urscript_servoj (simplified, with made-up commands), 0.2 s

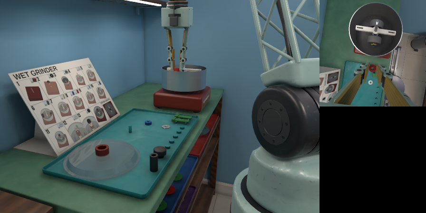R joints 51 22 105 -2 51 -141, 466 -549 237, 0 -5 -100, -100 -3 0, 27. Torso joints 22. Base. Camera 118 536 408, 35 -88 -31, -93 -37 0
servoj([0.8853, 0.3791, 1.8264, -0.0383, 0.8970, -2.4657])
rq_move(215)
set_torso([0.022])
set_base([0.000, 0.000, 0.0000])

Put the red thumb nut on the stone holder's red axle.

servoj([0.9261, 0.4210, 1.6903, -0.0314, 0.9935, -2.5125])
rq_move(217)
